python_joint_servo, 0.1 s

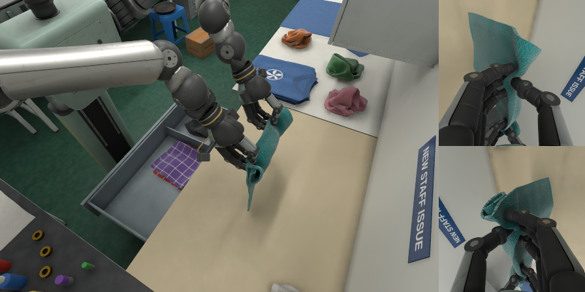R joints 124 14 -120 87 -55 -1 -14, 723 -48 1081, 61 7 -79, -79 5 -61, 3, tips 0 -6 143, 23 0 143, 0 14 148, -23 5 146. L joints 124 21 -121 90 -55 -1 -18, 721 100 1078, 60 -7 -80, 80 5 60, 2, tips 0 6 142, 23 -4 144, 0 -14 147, -23 -7 145. Torso joints 693. Base. Camera 832 -357 1592, -32 49 -81, 87 49 -4
right.servo_j([2.163, 0.240, -2.094, 1.513, -0.963, -0.023, -0.238])
right.gripper.move(0.003)
right.move_thumb(0.000, -0.006, 0.143)
right.move_index(0.023, 0.000, 0.143)
right.move_middle(0.000, 0.014, 0.148)
right.move_ring(-0.023, 0.005, 0.146)
left.servo_j([2.172, 0.371, -2.107, 1.579, -0.954, -0.024, -0.313])
left.gripper.move(0.002)
left.move_thumb(0.000, 0.006, 0.142)
left.move_index(0.023, -0.004, 0.144)
left.move_middle(0.000, -0.014, 0.147)
left.move_ring(-0.023, -0.007, 0.145)
torso.move(0.693)
base.move(0.000, 0.000, 0.000)

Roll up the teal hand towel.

right.servo_j([2.142, 0.227, -2.108, 1.467, -0.933, -0.077, -0.254])
right.gripper.move(0.000)
right.move_thumb(0.000, 0.011, 0.133)
right.move_index(0.023, -0.003, 0.142)
right.move_middle(0.000, -0.005, 0.140)
right.move_ring(-0.023, -0.003, 0.141)
left.servo_j([2.151, 0.361, -2.118, 1.535, -0.918, -0.077, -0.339])
left.gripper.move(0.000)
left.move_thumb(0.000, -0.010, 0.133)
left.move_index(0.023, 0.001, 0.141)
left.move_middle(0.000, 0.001, 0.141)
left.move_ring(-0.023, 0.001, 0.141)
